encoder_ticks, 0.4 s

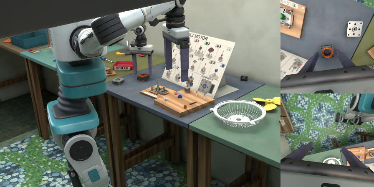R joints 1 111 17 118 -63 95 -148, 330 -386 319, 0 0 -100, 0 100 0, 128. L joints 96 63 -121 95 -89 65 -99, 448 386 45, 0 0 -100, -76 65 0, 80. Torso joints 400. Base. Camera -156 -1532 771, 27 88 -39, 95 -31 -6
2054,3309,2247,3385,1329,3132,362,128,3144,2768,674,3134,1030,2783,918,80,400,0,0,2048

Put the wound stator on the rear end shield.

2054,3309,2247,3385,1329,3132,362,128,3111,2753,671,3115,1022,2752,915,80,400,0,0,2048
